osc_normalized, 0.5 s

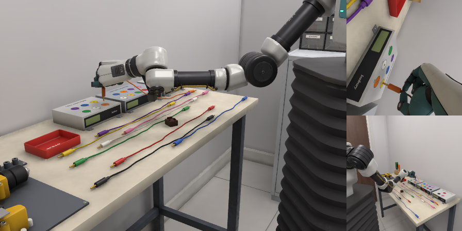R 706 -318 110, 40 -80 -44, 90 43 5, 0, tips 18 37 106, 19 54 108, 7 44 65, -10 42 58, -21 41 52. Base. Camera 599 807 390, -11 -94 -33, -99 12 -1

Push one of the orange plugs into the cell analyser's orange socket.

[-0.010, 0.009, -0.077, -0.009, 0.026, 0.008, 1.00, 0.000, 0.000, 0.000, 0.000, 0.000, 0.000, 0.000, 0.000, 0.000, 0.000, 0.000, 0.000, 0.000, 0.000, 0.000, 0.000, 0.000, 0.000]
